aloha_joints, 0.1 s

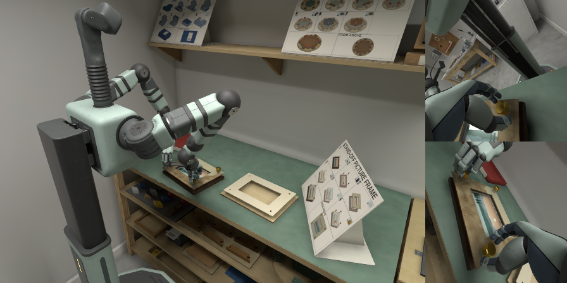R joints 115 27 23 142 9 54 -41, 351 -128 930, 1 0 -100, 91 41 1, 36, tips 13 15 104, 20 64 105, 6 64 105, -8 33 55. L joints 118 0 10 102 -21 -42 -126, 367 88 931, 0 0 -100, 80 60 1, 36, tips 12 -15 104, 20 -64 105, 5 -63 105, -8 -34 55. Torso joints 826. Base. Camera -343 -886 1617, 66 61 -43, 68 -74 -1
[2.062, 0.005, 0.170, 1.783, -0.367, -0.731, -2.197, 0.45, 0.012, -0.015, 0.104, 0.020, -0.064, 0.105, 0.005, -0.063, 0.105, -0.008, -0.034, 0.055, 2.014, 0.468, 0.394, 2.477, 0.158, 0.935, -0.708, 0.45, 0.013, 0.015, 0.104, 0.020, 0.064, 0.105, 0.006, 0.064, 0.105, -0.008, 0.033, 0.055, 0.826, 0.000, 0.000, 0.000]

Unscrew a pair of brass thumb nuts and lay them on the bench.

[2.062, 0.007, 0.170, 1.783, -0.366, -0.729, -2.194, 0.42, 0.012, -0.016, 0.104, 0.020, -0.062, 0.105, 0.005, -0.063, 0.105, -0.008, -0.033, 0.055, 2.012, 0.463, 0.395, 2.477, 0.161, 0.937, -0.702, 0.44, 0.013, 0.016, 0.104, 0.020, 0.064, 0.105, 0.006, 0.063, 0.105, -0.008, 0.033, 0.055, 0.826, 0.000, 0.000, 0.000]
